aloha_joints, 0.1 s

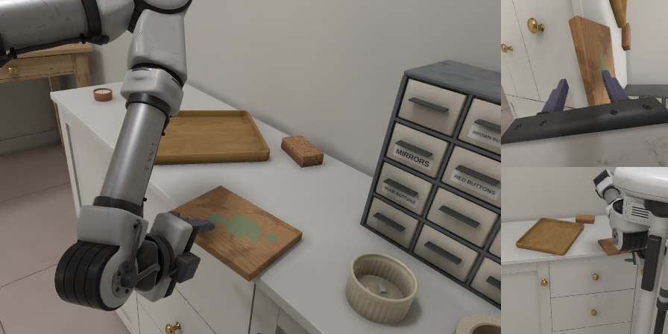R joints 49 104 137 139 136 109 -69, 364 -353 8, 76 -44 -48, 35 -34 87, 61. Torso joints 619. Camera -108 -373 427, 86 -10 -49, -6 -99 9
[0.847, 1.817, 2.389, 2.425, 2.365, 1.902, -1.204, 0.55, 0.619]

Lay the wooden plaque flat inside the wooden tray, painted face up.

[0.843, 1.824, 2.387, 2.417, 2.367, 1.891, -1.191, 0.55, 0.619]
